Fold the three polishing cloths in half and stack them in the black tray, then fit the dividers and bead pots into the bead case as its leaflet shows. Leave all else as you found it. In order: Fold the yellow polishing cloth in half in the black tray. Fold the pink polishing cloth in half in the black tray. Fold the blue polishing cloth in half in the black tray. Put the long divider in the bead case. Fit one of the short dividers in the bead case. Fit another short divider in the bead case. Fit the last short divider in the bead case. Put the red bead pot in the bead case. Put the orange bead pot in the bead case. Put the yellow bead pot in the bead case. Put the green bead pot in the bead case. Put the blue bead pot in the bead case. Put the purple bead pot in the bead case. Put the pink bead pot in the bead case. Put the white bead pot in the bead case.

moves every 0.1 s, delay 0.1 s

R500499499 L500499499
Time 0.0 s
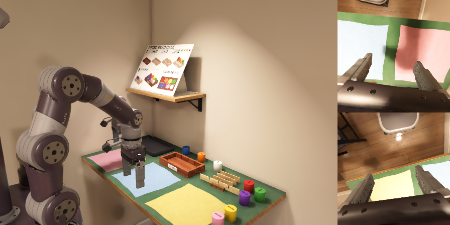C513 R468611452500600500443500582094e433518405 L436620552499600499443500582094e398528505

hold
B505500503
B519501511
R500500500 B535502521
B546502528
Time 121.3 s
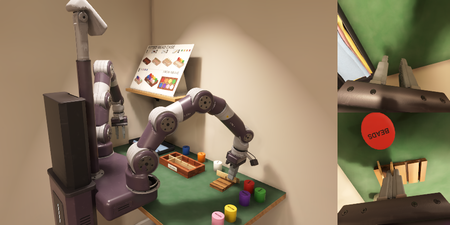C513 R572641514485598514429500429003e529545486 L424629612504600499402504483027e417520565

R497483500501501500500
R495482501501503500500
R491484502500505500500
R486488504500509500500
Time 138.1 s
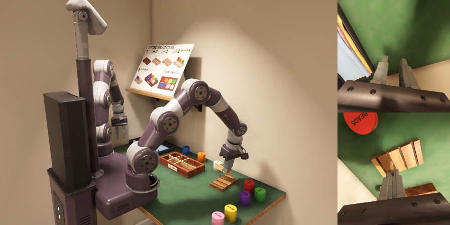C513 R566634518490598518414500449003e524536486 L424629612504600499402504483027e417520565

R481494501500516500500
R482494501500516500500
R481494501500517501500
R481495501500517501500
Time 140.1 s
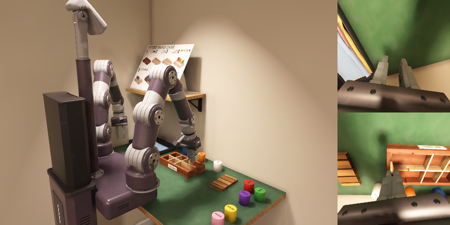C513 R527631539514598516421501561003e494523492 L424630612504600499402504483027e417520565

R484502512501514500500
R486504510500511500500
R490508507500507500500
R493510505501504501500
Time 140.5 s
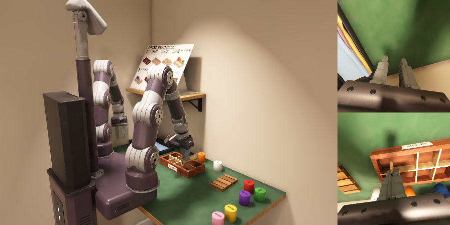C513 R521632544517598513434501575003e491524496 L424630612504600499402504483027e417520565

R496509503
R498506501
hold
hold
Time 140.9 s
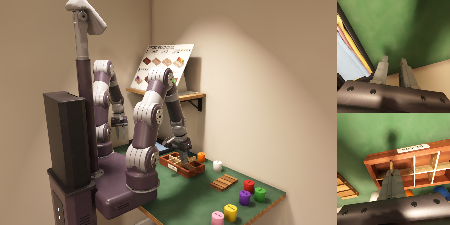C513 R519636545516598514435500576003e492526499 L424630612504600499402504483027e417520566

hold
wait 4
R500500498500500499500
R500501498
R500502498500499499500
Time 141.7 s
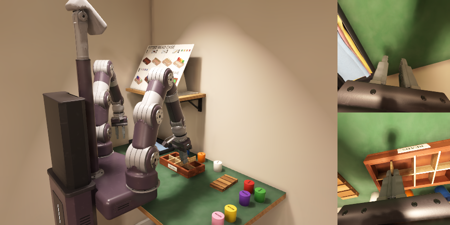C513 R519636545517598514435501576003e492526499 L424630612504600499402504483027e417520566

R500502498
R500502499
R500502499
R500502499
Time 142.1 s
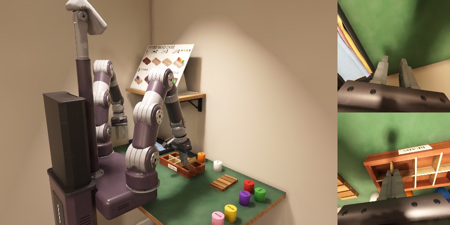C513 R519637545517598514435501576003e492526500 L424630612504600499402504483027e417520566

R500503499
hold
hold
hold
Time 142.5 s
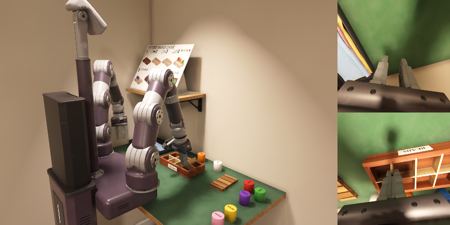C513 R519638545517598514435501576003e492527501 L424630612504600499402504483027e417520566

R500501498
R500503498
R500505498
R500506498
R500506498
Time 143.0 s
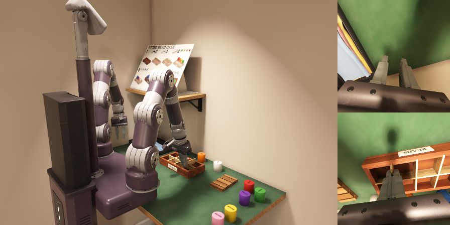C513 R519640545517597514435501576003e492527501 L424630612504600499402504483027e417520566

R500505498
hold
hold
hold
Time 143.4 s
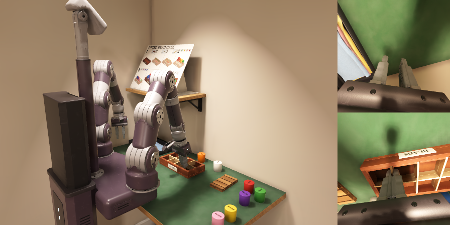C513 R519642545517597514435501576003e493528503 L424630612504600499402504483027e417520566

R500501498
R500503498
R500504498
R500505498
R500505498
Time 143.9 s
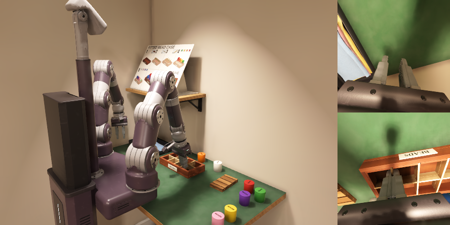C513 R519643545517597514435501576003e493529503 L424630612504600499402504483027e417520566

R500504498
hold
hold
R500501498500500500512
R500500498500500500515
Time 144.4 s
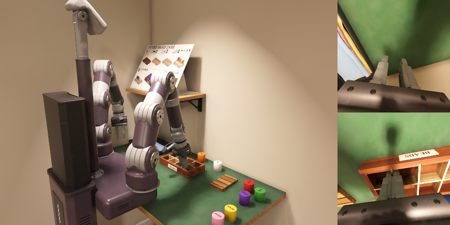C513 R519644545517597514435501576003e494530504 L424630612504600499402504483027e417520566

R501496499
R500492500
R499488499
R499485499
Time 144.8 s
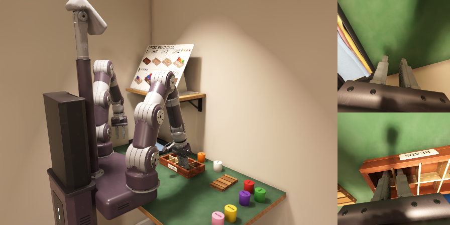C513 R519643545517598514435501576018e493529503 L424630612504600499402504483027e417520565

R501482497
R502482496
R501488496
hold
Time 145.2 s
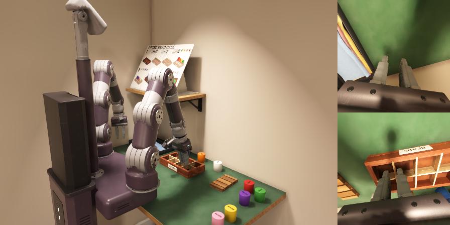C513 R519636544517597514435501576018e491525499 L424630612504600499402504483027e417520566

R500499499
hold
R501499498500500500503
R508495493501498499500
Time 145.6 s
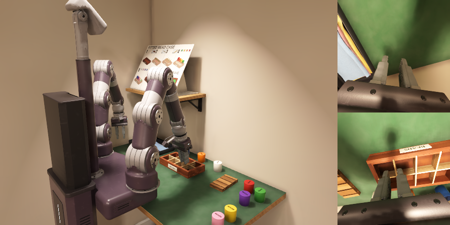C513 R519635544517598514435501576018e491525498 L424630612504600499402504483027e417520566

R516490488502496498506
R526485481504494497500
R533484475505493496508
R538486471505491496500
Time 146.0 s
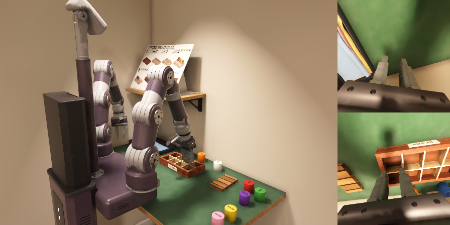C513 R526632539519597518431500572027e492523493 L424630612504600499402504483027e417520566

R542490468505490496507
R544495466505490496500
R545498465505490495507
R545499464505490495500
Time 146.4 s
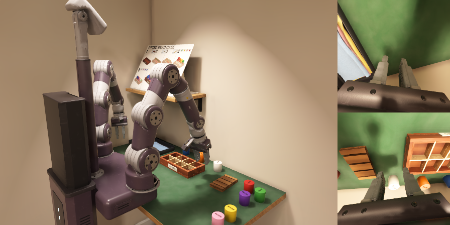C513 R542627527520594528421498562042e497521483 L424630612504600499402504483027e417520566

R546499464505489496507e523509483
R545499465505489496500e528510484
R545500466506490496506
R543502468505491496500
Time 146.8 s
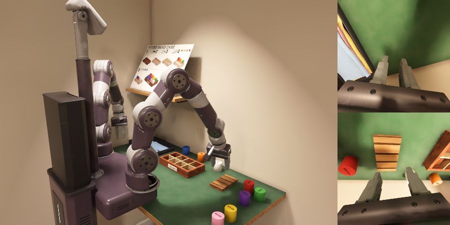C513 R561627513520590539412498548056e507525476 L424629612504600499402504483027e417520566

R541505471505492496500
R537510475504493497500
R533514479503495498500
R526513485502496498500
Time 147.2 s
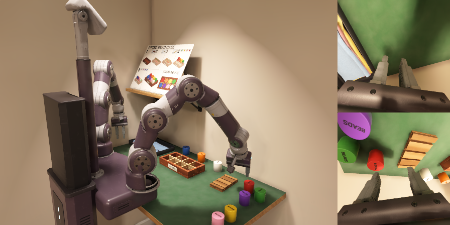C513 R579629501518586548407499537062e520532469 L424629612504600499402504483027e417520566

R518509491
R508504496
R502501498
hold
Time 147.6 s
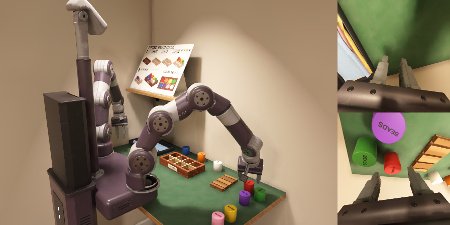C513 R587633497518585550406500533062e527537466 L424629612504600499402504483027e417520565

hold
hold
hold
R499499501
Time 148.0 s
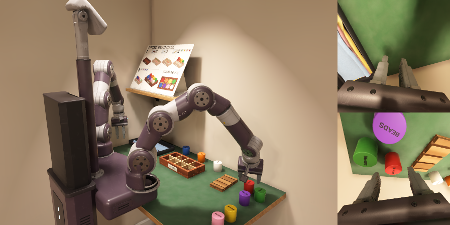C513 R587633497518585550406500534062e527538466 L424629612504600499402504483027e417520565

hold
hold
hold
R499503501
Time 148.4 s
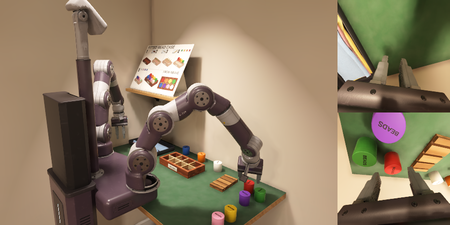C513 R587633497518585550406500534062e527538466 L424629612504600499402504483027e417520565

R500508503
R502513505
R503515506
R502512505
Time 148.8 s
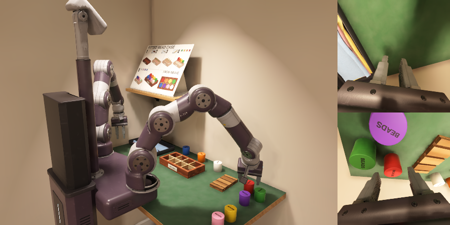C513 R588636499518585550406500534062e529540467 L424629612504600499402504483027e417520565

R501508504
hold
R499501500
hold
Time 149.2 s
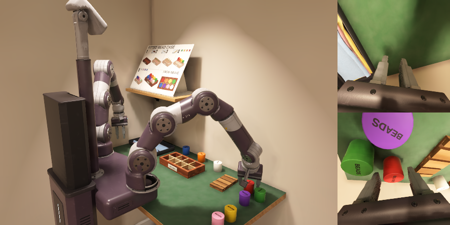C513 R588641501518585550406500534062e531542468 L424629612504600499402504483027e417520565

hold
R499499500501500500497
hold
R499499499500500500497
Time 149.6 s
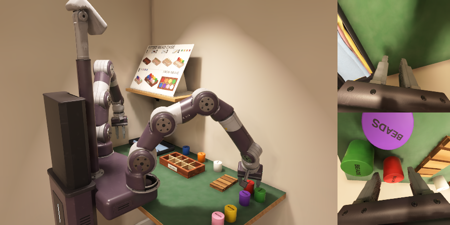C513 R588641501518585550406500534061e531542468 L424629612504600499402504483027e417520566

R499499499500500500497
R499499499500500500497
R499499500500500500497
R500499500500500500497
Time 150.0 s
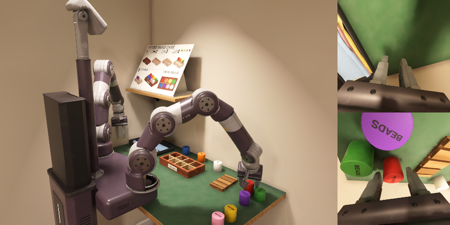C513 R588641500518585550406500534055e531543468 L424629612504600499402504483027e417520566

R499499500500500500497
R499499499500500500497
R499499499500500500497
R500499499500500500497
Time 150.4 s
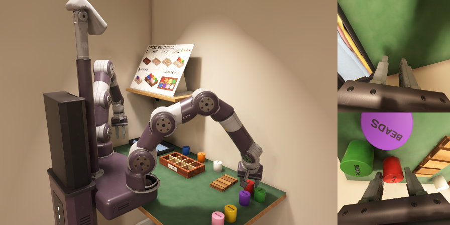C513 R588641501518585550406500534049e531542468 L424629612504600499402504483027e417520566

R499499500500500500497
R499499500500500500497
R499499499500500500497
hold
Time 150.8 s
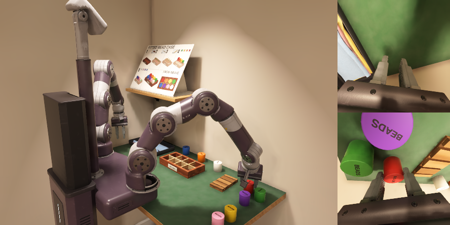C513 R588641501518585550406500534044e531543468 L424629612504600499402504483027e417520565

R499499499500500499497
R499499500
R499499500500500500497
hold
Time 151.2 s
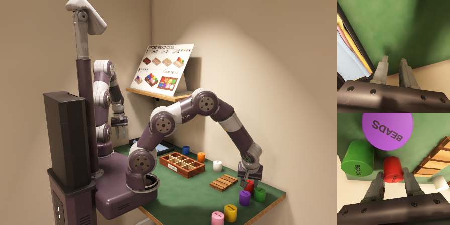C513 R588641500518585550406500534043e531542468 L424629612504600499402504483027e417520566

hold
R498493500
R496486501
R488479505500499500500
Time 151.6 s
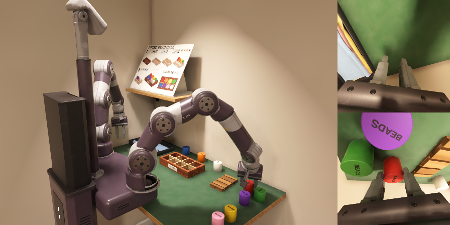C513 R588640501518585550406500534043e531542468 L424629612504600499402504483027e417520565

R480477510500498500500
R470478516500497500500
R464482521500497500500
R460488526500496500500
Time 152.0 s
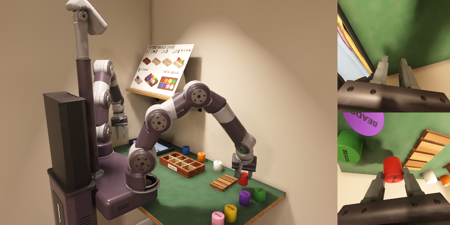C513 R580632504517585550405500532043e523535470 L424629612504600499402504483027e417520565

R458492529500496500500
R457495532500496500500
R457496533501496501500
R457497533501496501500
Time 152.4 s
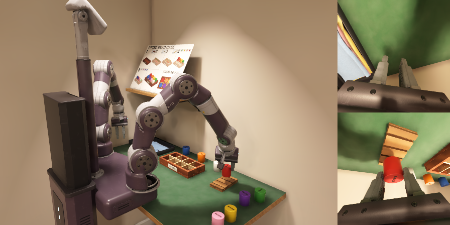C513 R564628516515585551404501527043e511529475 L424629612504600499402504483027e417520565

R458497534500496500500
R460498536500496500500e481495514
R461499538500496501500e485497515
R463500539501495501500e487499516
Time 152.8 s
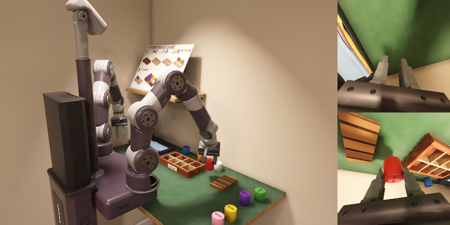C513 R546627531513585551403501522043e501526479 L424629612504600499402504483027e417520566

R465500541501495500500e488501517
R466500541501495500500e491502518
R466500542501495500500e491503520
R466500542501495500500e491503521
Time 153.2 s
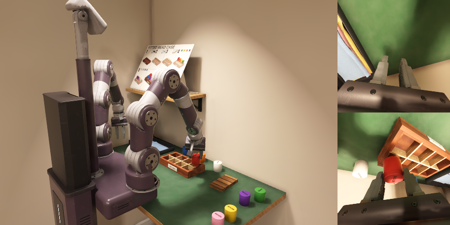C513 R531628547509585552401501516043e496526486 L424629612504600499402504483027e417520566

R467500541500496500500
R470500538500497500500
R473501535501497501500
R476501532
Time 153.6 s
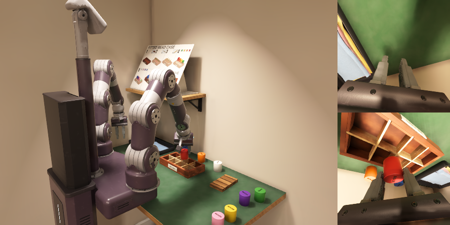C513 R518629564507585552401501511043e493527496 L424630612504600499402504483027e417520566

R480501530501498500500
R484501524
R489500517
R494499508
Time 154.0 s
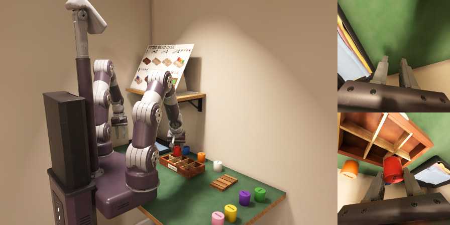C513 R509630576505585552400501508043e490529504 L424630612504600499402504483027e417520566

hold
hold
hold
hold
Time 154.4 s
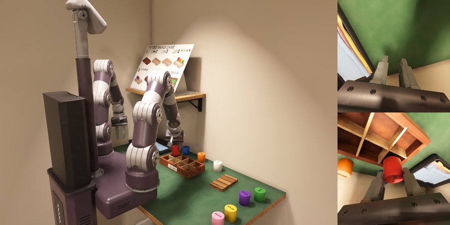C513 R508630578505585553400500508043e490529506 L424630612504600499402504483027e417520566

hold
R501499498
hold
hold
hold
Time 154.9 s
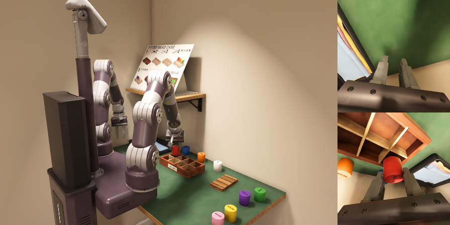C513 R508630578505585553400500508043e490529505 L424630612504600499402504483027e417520566

R499500500
R499502501
R499506501
R500509500
R500511499
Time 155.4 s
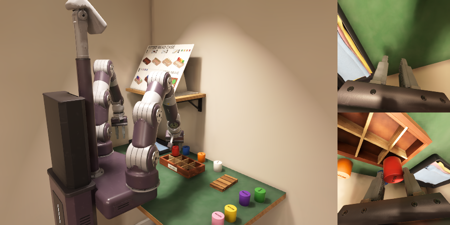C513 R508631579505585553400500508043e490530506 L424630612504600499402504483027e417520566

R500511498
R500510498
R500509498
hold
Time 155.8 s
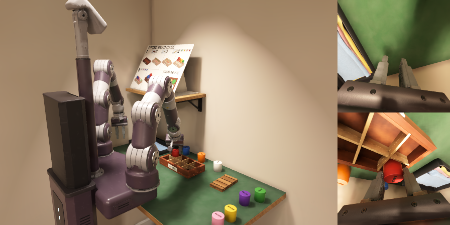C513 R508636579505585553400500508043e490535507 L424630612504600499402504483027e417520566

hold
hold
R500499499500500500507
hold
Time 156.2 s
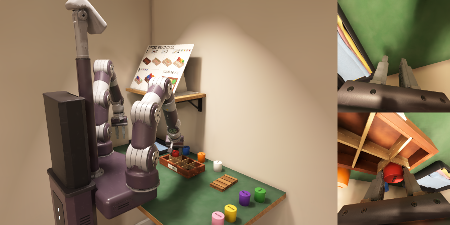C513 R508638579505585553400500508043e490536507 L424630612504600499402504483027e417520566

hold
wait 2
R500497499
R500495499
R499491498
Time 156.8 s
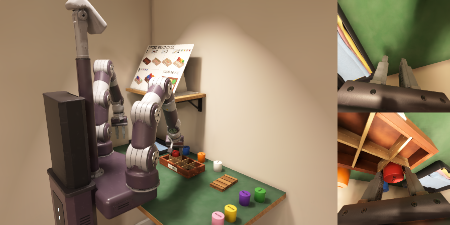C513 R508637579505585553400500508050e490536507 L424630612504600499402504483027e417520566

R499487497
R500486496
R500487497
R500492498
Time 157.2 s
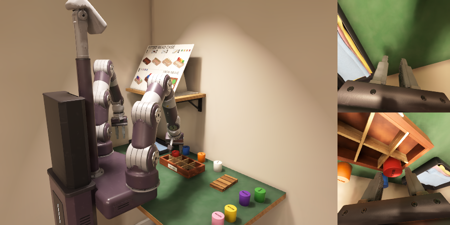C513 R508633578505585553400500508050e490532506 L424630612504600499402504483027e417520566

hold
hold
hold
R509498495500502500503
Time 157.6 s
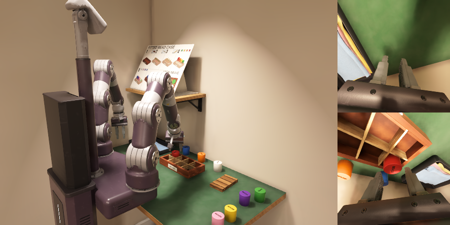C513 R508631578505585553400500508050e490530506 L424630612504600499402504483027e417520566

R518498492500505500508
R529498489501508500500
R535498488501509500500
R539500491500511500500
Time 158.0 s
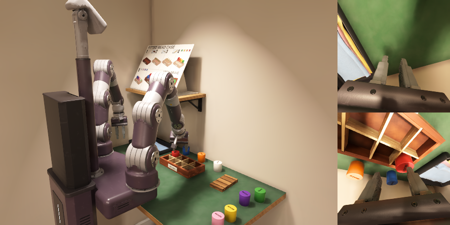C513 R516631575509585553401500516058e492530504 L424630612504600499402504483027e417520566

R541502497500512500503
R541504501500512499500
R540505503500511499500
R535506504500510499500
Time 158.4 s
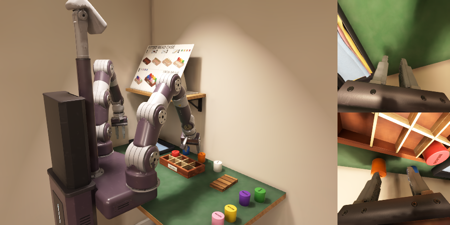C513 R533632575517585550405500532061e499532506 L424630612504600499402504483027e417520566

R529508505500508500500
R519512506500505500500
R510515506500503499500
R504513504
